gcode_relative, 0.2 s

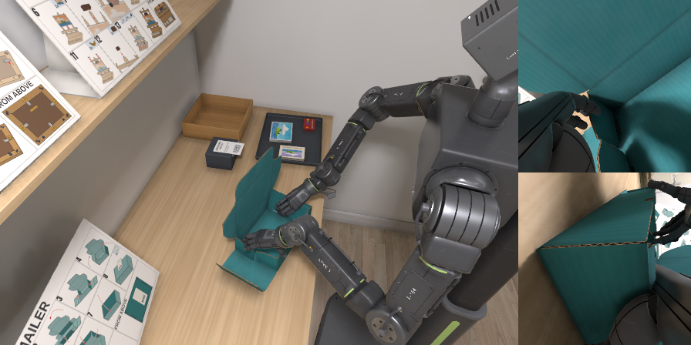R 458 -102 823, 60 -12 -79, 19 98 0, 48, tips 12 9 104, 18 70 105, 3 70 105, -11 70 102, -23 72 91. L 453 119 868, 6 0 -100, -100 1 -6, 81, tips 13 22 96, 18 -95 100, 3 -104 97, -10 -92 101, -24 -90 84. Base. Camera 252 688 1763, 27 -68 -69, -93 -38 1

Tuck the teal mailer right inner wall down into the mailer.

T1 G91 G1 X0.2 Y0.5 Z5.9
